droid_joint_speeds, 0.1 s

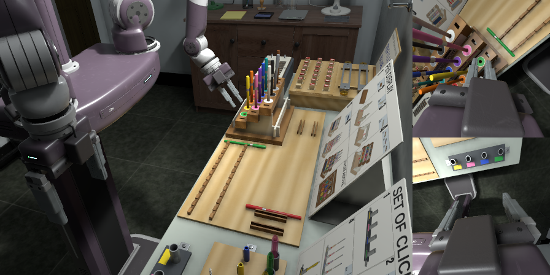R joints 39 -2 23 131 0 29 -39, 250 -341 1095, 0 0 -100, 0 -100 0, 94. L joints 51 12 75 101 -55 -44 -59, 317 307 926, 62 -13 -77, -70 -54 -47, 18. Torso joints 820. Base. Camera 612 -634 1459, -33 76 -56, 93 35 -8

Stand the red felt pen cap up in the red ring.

[0.00, 0.00, 0.00, 0.00, 0.00, 0.00, 0.00, 0.00, -0.57, -0.40, 0.15, -0.03, 0.28, 0.52, -0.78, 0.81, 0.000, 0.000, 0.000, 0.00]
